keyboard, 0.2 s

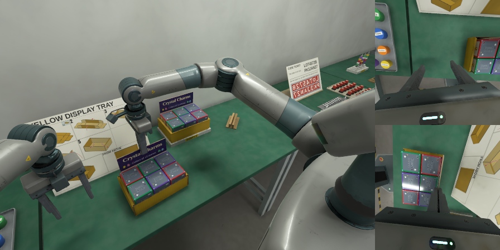R -173 552 556, 0 100 0, -57 0 82, 2. L -343 556 331, 0 100 0, 72 0 69, 84. Base. Camera 1503, 0 61 79, 100 0 0

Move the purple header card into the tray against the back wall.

R> z22
